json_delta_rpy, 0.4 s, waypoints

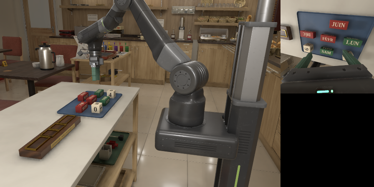R 570 -297 144, -9 21 -97, 19 -96 -22, 104. Base. Camera 86 878 464, 18 -93 -31, -98 -20 2

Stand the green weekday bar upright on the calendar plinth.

{"arm": {"position": {"x": 41.0, "y": -97.5, "z": -65.0}, "rotation": {"roll": -16.0, "pitch": 14.7, "yaw": -11.3}}, "base": {"forward": 0.0, "left": -0.2, "turn_left": 0.0}}
